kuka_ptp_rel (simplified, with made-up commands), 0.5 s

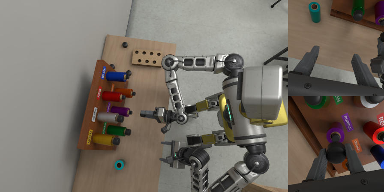R joints 75 18 -97 114 3 -111 25, 498 -63 187, 91 -26 -31, 24 -29 93, 34. L joints 64 37 -39 130 60 -111 54, 429 137 285, 57 -16 -81, -23 -97 3, 64. Torso joints 408. Base. Camera 511 85 1228, -2 -23 -97, -99 12 0

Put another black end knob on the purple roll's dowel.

R: PTP_REL {A1 -0.64, A2 1.76, A3 0.25, A4 -9.49, A5 -1.00, A6 11.13, A7 -0.84}
R: GRIP(24.0)
L: PTP_REL {A1 -0.02, A2 0.05, A3 0.05, A4 0.07, A5 0.04, A6 0.00, A7 0.02}
